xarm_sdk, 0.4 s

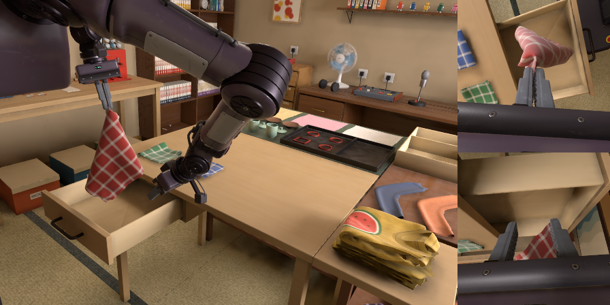R 360 -78 842, -4 68 -73, -100 -4 2, 43. L 351 125 1057, 4 -26 -96, -92 37 -14, 3. Base. Camera -197 -714 1332, 75 54 -39, 60 -80 6
right.set_servo_cartesian([360.1, -77.8, 842.2, 178.6, 43.0, -88.8])
right.set_gripper_position(328)
left.set_servo_cartesian([350.7, 124.6, 1057.5, -171.6, -13.1, -114.0])
left.set_gripper_position(20)
base.move(0.0, 0.0, 0.0)

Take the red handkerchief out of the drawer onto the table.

right.set_servo_cartesian([366.0, -67.7, 850.0, 177.9, 51.0, -88.0])
left.set_servo_cartesian([352.5, 124.4, 1062.0, -169.6, -10.8, -127.8])
left.set_gripper_position(0)
